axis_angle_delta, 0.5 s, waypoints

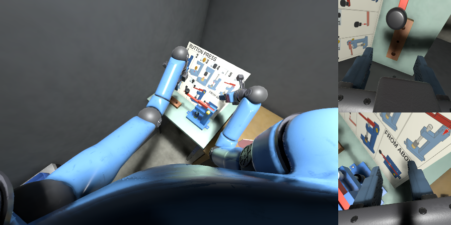R 471 -419 254, 61 -2 -79, 9 -99 10, 43. L 610 -168 262, 16 -10 -98, -67 72 -18, 70. Base. Camera 97 -12 800, 50 -9 -86, -17 -99 0

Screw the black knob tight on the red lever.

right position: 0.0 0.0 0.0; rotation: -0.91 0.18 -0.38 0.1
left position: 2.9 4.3 0.9; rotation: -0.55 -0.61 0.57 11.4
base: 0.0 0.0 0.0
